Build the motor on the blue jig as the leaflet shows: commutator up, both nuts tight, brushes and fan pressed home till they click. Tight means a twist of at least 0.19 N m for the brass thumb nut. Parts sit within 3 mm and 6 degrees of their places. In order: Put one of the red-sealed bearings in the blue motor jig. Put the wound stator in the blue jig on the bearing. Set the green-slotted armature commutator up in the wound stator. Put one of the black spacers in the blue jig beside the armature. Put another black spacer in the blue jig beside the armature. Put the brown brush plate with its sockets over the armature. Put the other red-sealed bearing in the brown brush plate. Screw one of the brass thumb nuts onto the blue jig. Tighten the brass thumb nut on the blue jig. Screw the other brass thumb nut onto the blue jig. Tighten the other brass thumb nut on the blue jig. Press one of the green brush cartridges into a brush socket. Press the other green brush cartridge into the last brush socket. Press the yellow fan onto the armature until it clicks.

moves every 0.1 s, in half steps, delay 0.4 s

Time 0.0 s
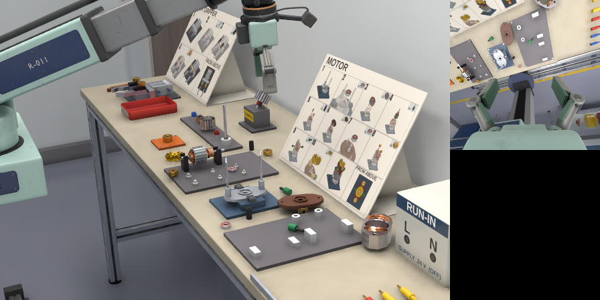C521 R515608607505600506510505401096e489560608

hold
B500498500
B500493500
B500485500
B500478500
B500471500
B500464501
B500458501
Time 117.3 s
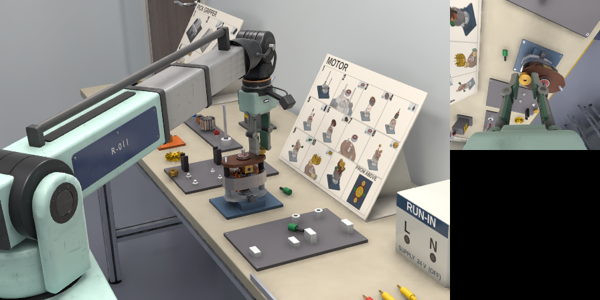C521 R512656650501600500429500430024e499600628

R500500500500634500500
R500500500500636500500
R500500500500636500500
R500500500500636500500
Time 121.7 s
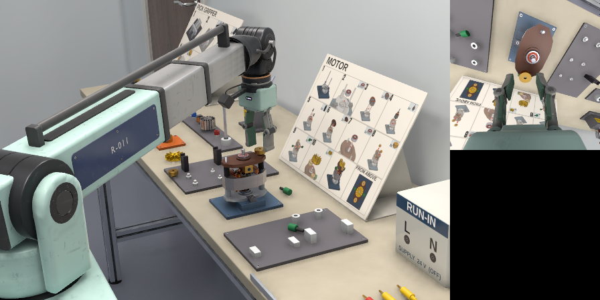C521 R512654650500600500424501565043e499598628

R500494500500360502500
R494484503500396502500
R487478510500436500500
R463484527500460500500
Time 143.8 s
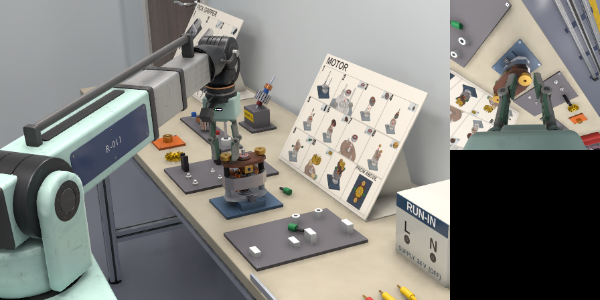C521 R492656642501600501402501519033e481600619

R500500500500350498500
R500500500498350498500
R500500500498350498500
R500500500498350498500
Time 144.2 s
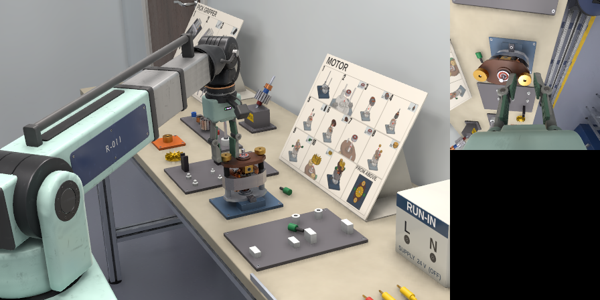C521 R492656642501600501419501441033e481600619

R500500500498350498500
R500500500498350498500
R500500500498358498500
R500500500500396500500
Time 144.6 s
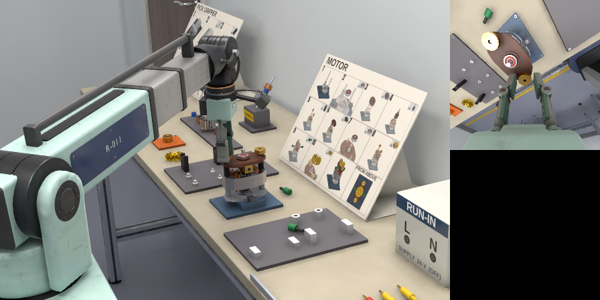C521 R492656642501600501488501401033e481600619

R500500500500440500500
hold
hold
hold
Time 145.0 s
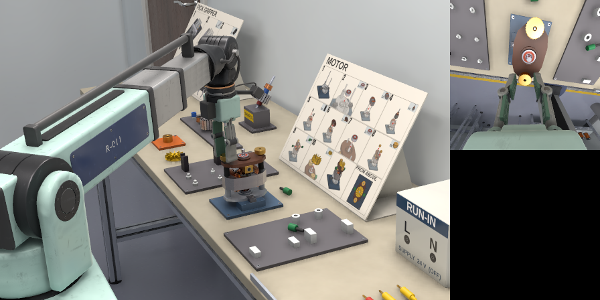C521 R492656642501600501563500422033e481600619

hold
R500500500500500500467
hold
hold
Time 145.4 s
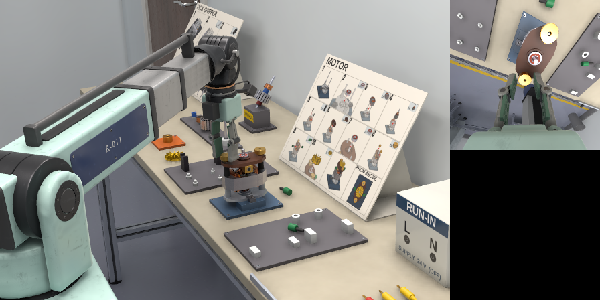C521 R492656642501600501575500434033e481600619

hold
hold
hold
R500500500500508500500
R500500500500546500500
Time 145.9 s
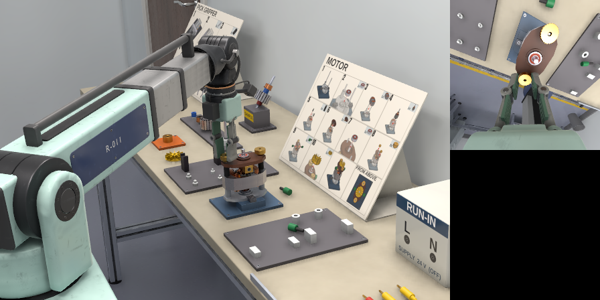C521 R492656642501600501576500434024e481600619

R500500500500590502500
R500500500502624502500
R500500500502640502500
R500500500502646502500
R500500500502648502500
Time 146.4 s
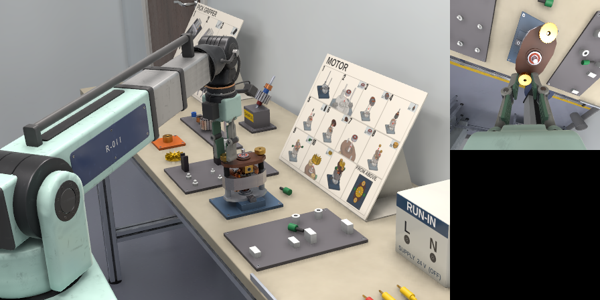C521 R492656642501600501571500430024e481600619

R500500500502650502500
R500500500502650502500
R500500498502650502500
R500500498502650502500
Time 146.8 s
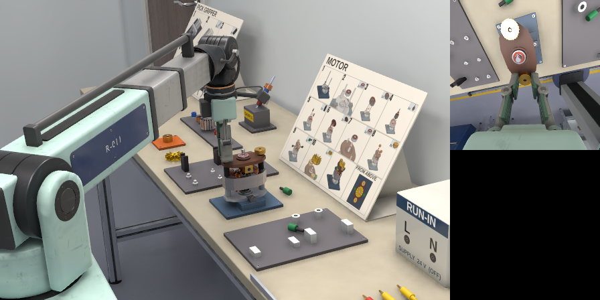C521 R492656642501600501508501400024e481600619

R500500498502650502500
R500500498502650502500
R500500498502650502500
R500500498500650502500
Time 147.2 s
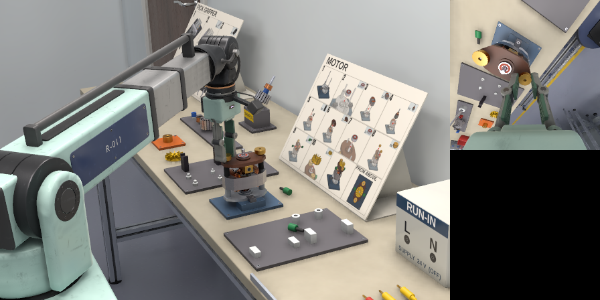C521 R492656642501600501433501426024e481600619

R500500498500650502500
R500500498500650502500
R500500498502650502500
R500500498502650504500
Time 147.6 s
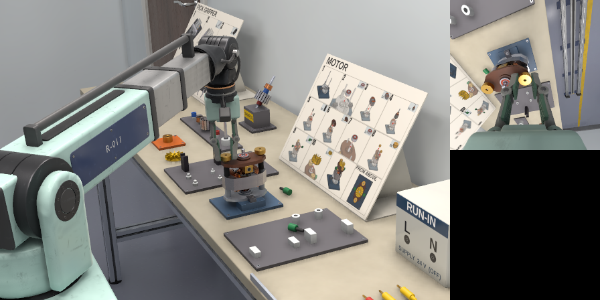C521 R492656642501600501400501499024e481600619

R500500498502650504500
R500500498502650504500
R500500498502650502500
R500500498502650502500
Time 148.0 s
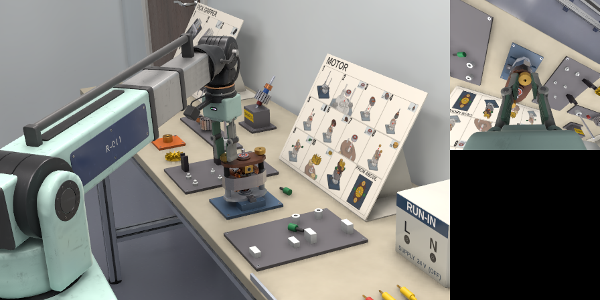C521 R492656642502600501431501572024e481600619

R500500498502650502500
R500500500502650502500
R500500500502650502500
R500500500502650502500
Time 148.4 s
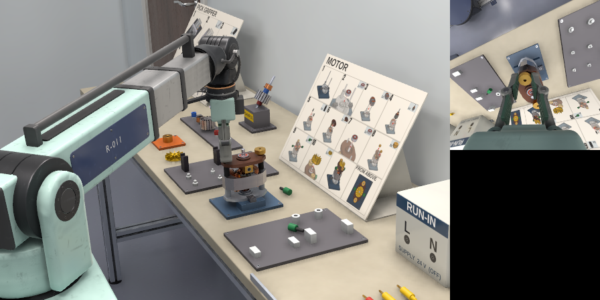C521 R492656642501600501506499600024e481600619

R500500500502650502500
R500500500502644502500
R500500500500606500500
hold
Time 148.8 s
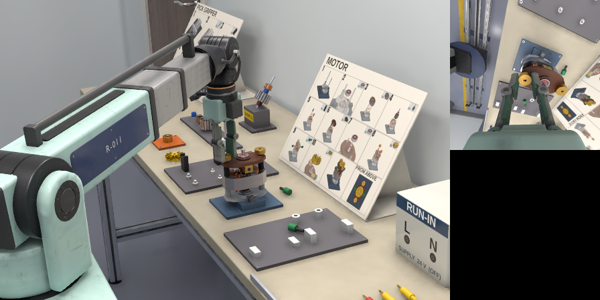C521 R492656642501600501577499564024e481600619

R500500500500526500500
hold
hold
hold
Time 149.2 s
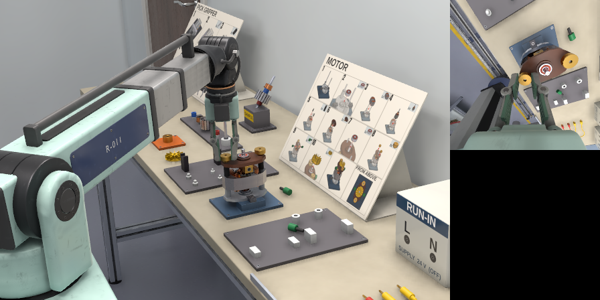C521 R492656642501600501600499492024e481600619

R500500500500500500510
R500500500500500500509
hold
hold
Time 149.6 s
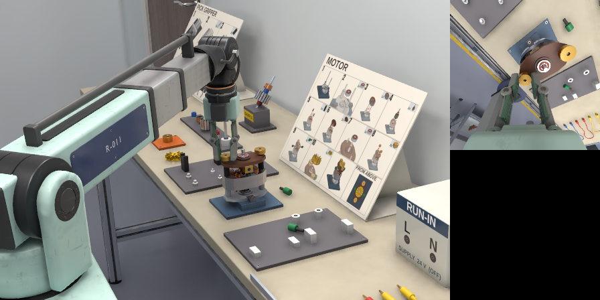C521 R492656642501600501598499481024e481600619

R500500500500492500500
R500500500500454500500
R500500500500410500500
R500500500498376498500
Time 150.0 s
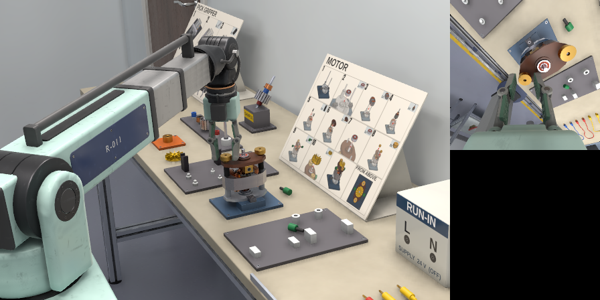C521 R492656642501600501598499481033e481600619

R500500500498360498500
R500500500498354498500
R500500500498352498500
R500498500498350498500
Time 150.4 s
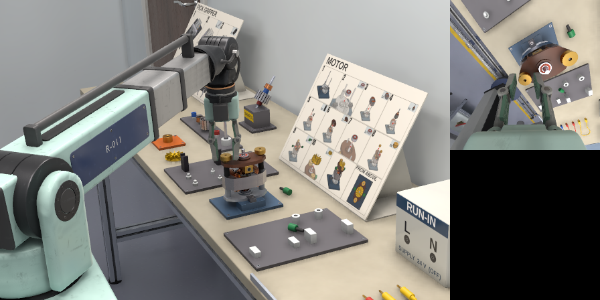C521 R492656642501600501600499501033e481600619

R500498500498350498500
R500500500498350498500
R500500500498350500500
R500500500498350500500
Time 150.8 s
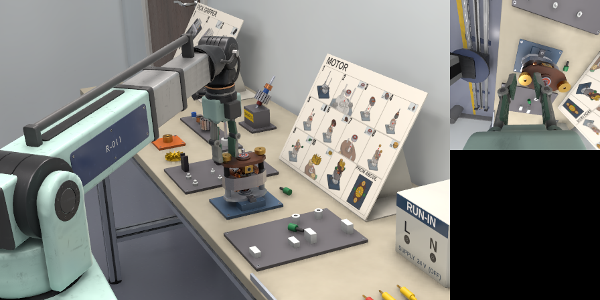C521 R492656642501600501571499571033e481600619

R500500500498350498500
R500500500500350498500
R500500500500350498500
R500500500498350498500
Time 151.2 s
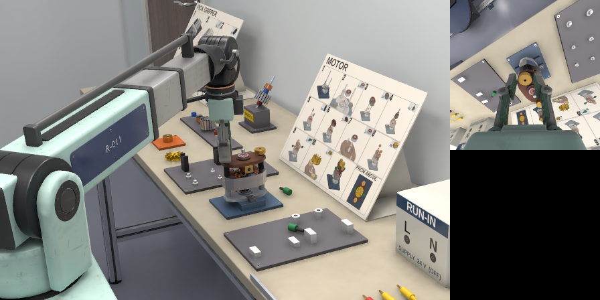C521 R492656642501600501496499600033e481600619

R500500500498350498500
R500500500498350498500
R500500500498350498500
R500500500498350498500
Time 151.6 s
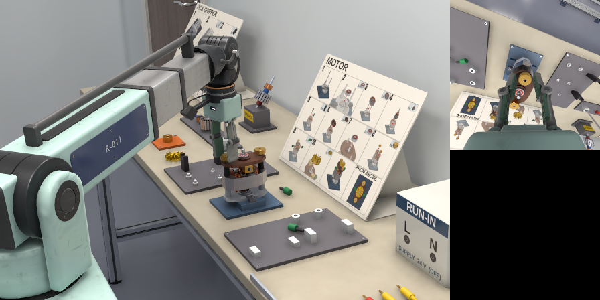C521 R492656642501600501424500565033e481600619

R500500500498350498500
R500500500500350498500
R500500500500350498500
R500500500498350498500
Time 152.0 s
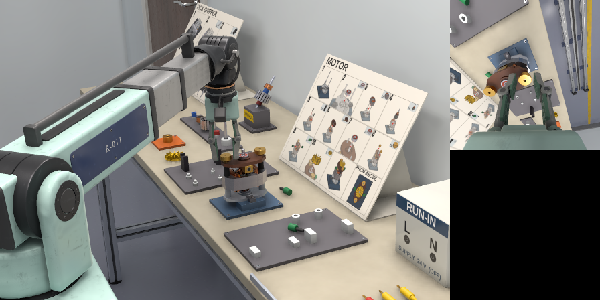C521 R492656642501600501401501489033e481600619

R500500500498350498500
R500500500498350498500
R500500500498350498500
R500500500498350498500
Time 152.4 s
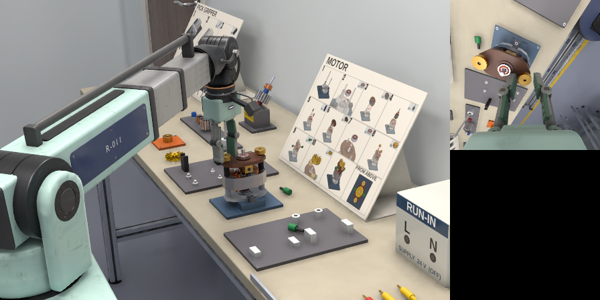C521 R492656642501600501441502419033e481600619

R500500500500358498500
R500500500500396500500
R500500500500440500500
hold
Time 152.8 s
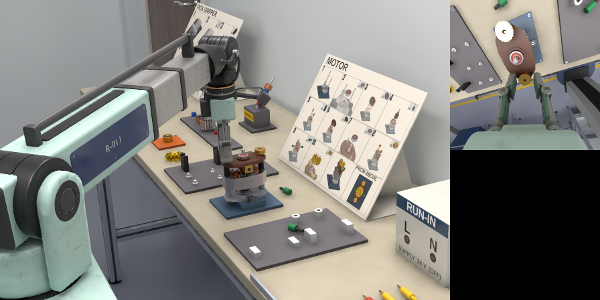C521 R492656642501600501519501402033e481600619

hold
hold
hold
R500500500500500500467
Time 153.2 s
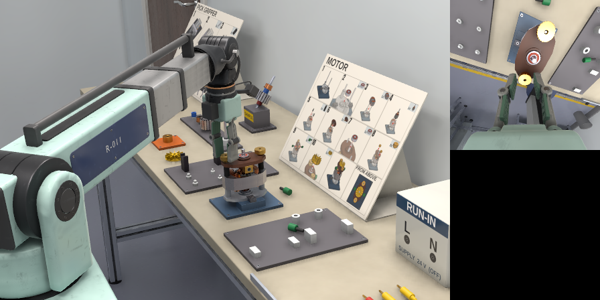C521 R492656642501600501573500432033e481600619

hold
hold
hold
R500500500500508500500
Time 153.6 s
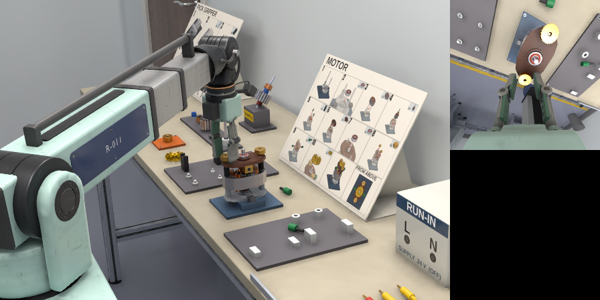C521 R492656642501600501576500435033e481600619

R500500500500546500500
R500500500500590502500
R500500500502624502500
R500500500502640502500
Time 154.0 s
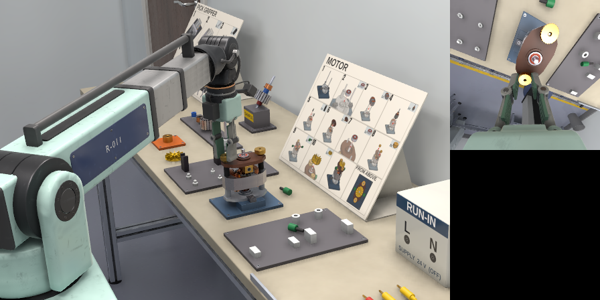C521 R492656642501600501576500435024e481600619

R500500500502646502500
R500500500502648502500
R500500500502650502500
R500500500502650502500
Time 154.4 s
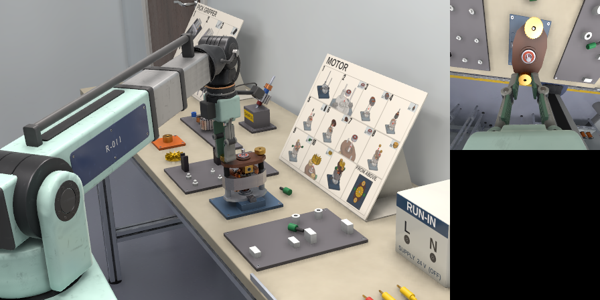C521 R492656642501600501546500411024e481600619

R500500498502650502500
R500500498502650502500
R500500498502650502500
R500500498502650502500
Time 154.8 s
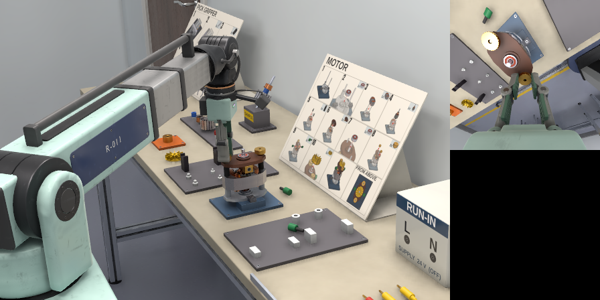C521 R492656642501600501468501405024e481600619

R500500498502650502500
R500500498500650502500
R500500498500650502500
R500500498500650502500
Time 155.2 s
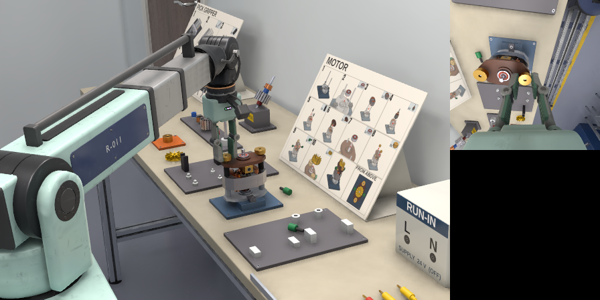C521 R492656642501600501409501459024e481600619

R500500498502650504500
R500500498502650504500
R500500498502650504500
R500498498502650502500
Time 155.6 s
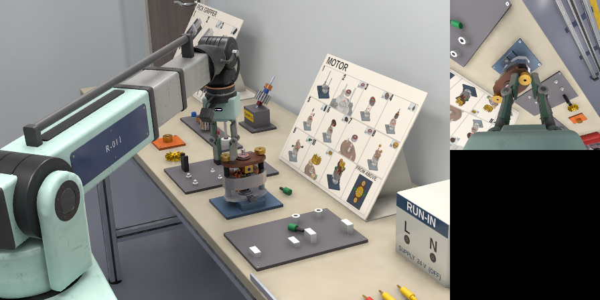C521 R492656642501600501408501539024e481600619

R500498498502650502500
R500498498502650502500
R500498500502650502500
R500498500502652502500
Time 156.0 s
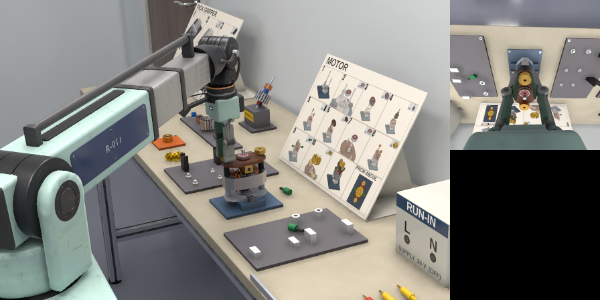C521 R492656642501600501466500594024e481600619

R500498500502652502500
R500498500502650502500
R500498500502650502500
R500498500502642502500
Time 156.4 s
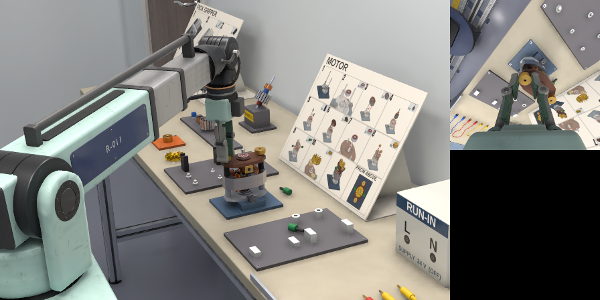C521 R492656642501600501545499589024e481600619

R500498500502604500500
R500498500500560500500
hold
R500498500500510500500
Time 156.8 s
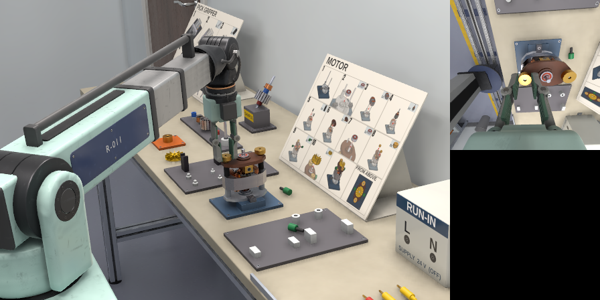C521 R492656642501600501596499527024e481600619

hold
hold
hold
hold
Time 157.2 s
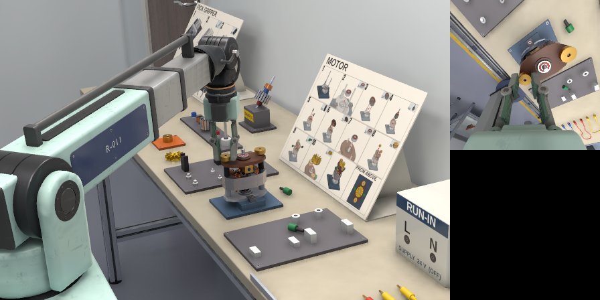C521 R492656642501600501598499483024e481600619

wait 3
R500496500
hold
hold
R500496500500500500510
R500496500500500500509
hold
hold
R500502500500476500500
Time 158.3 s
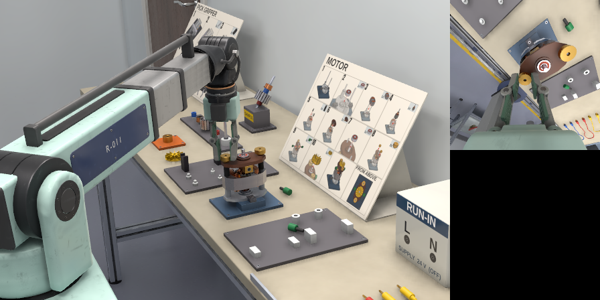C521 R492656642501600501598499481024e481600619

R500502500500434500500
R500500500500396500500
R500500500498372498500
R500500500498362498500
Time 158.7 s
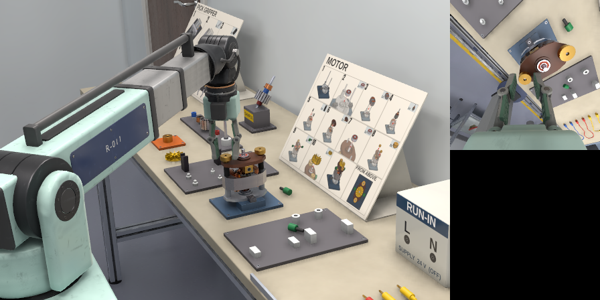C521 R492655642501600501598499482033e481600619

R500500500498360498500
R500500500498358498500
R500500500498358498500
R500500500500356498500
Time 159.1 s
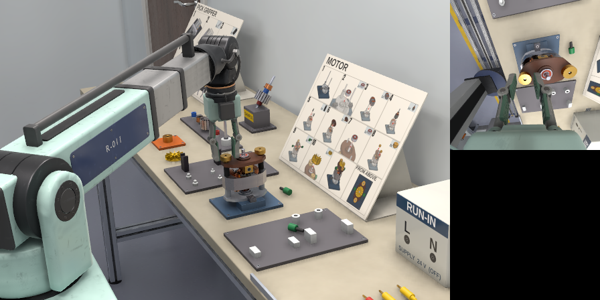C521 R492655642501600501594499535033e481600619

R500500500500356498500
R500500500498356498500
R500500500498358498500
R500500500498358498500
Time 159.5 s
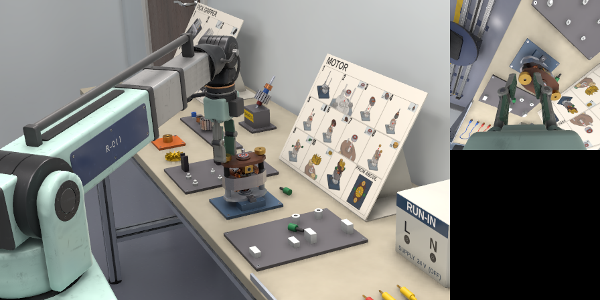C521 R492655642501600501542499591033e481600619

R500500500498358498500
R500500500498356498500
R500500500498356498500
R500500500498356498500
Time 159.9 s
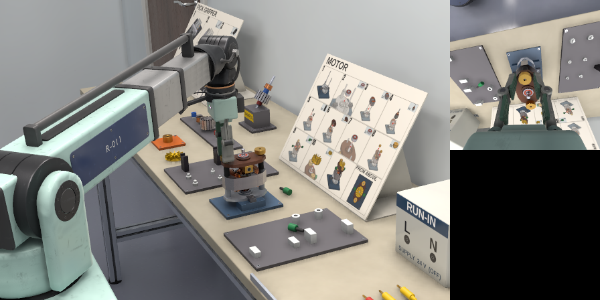C521 R492655642501600501466499594033e481600619

R500500500498358498500
R500500500498358498500
R500500500498358498500
R500500500498356498500
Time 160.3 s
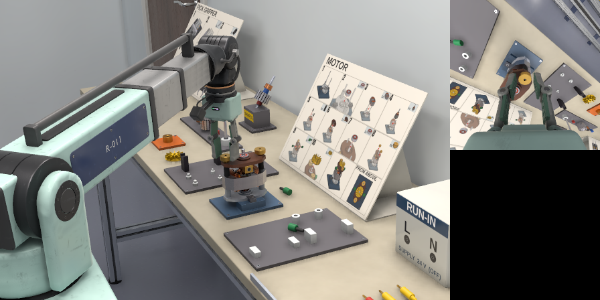C521 R492655642501600501409501542033e481600619

R500500500498356498500
R500500500498356500500
R500500500500358500500
R500500500500380500500
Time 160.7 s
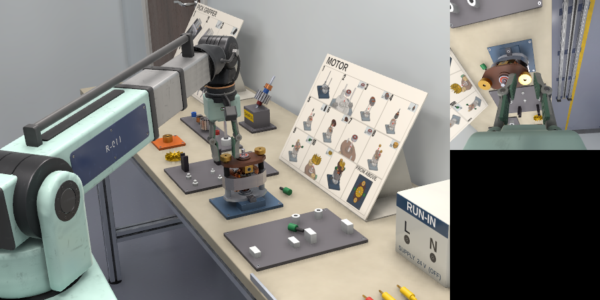C521 R492655642501600501406501466033e481600619

R500500500500422498500
hold
hold
hold
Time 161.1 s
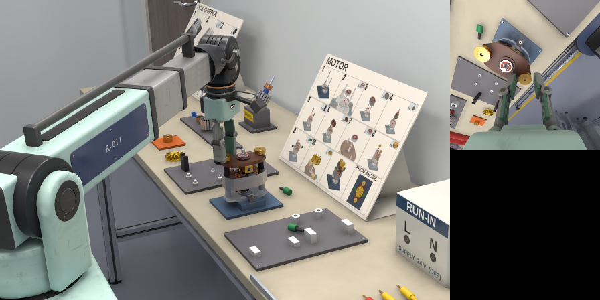C521 R492656642501600501457501410033e481600619

hold
hold
R500500500500500500467
hold
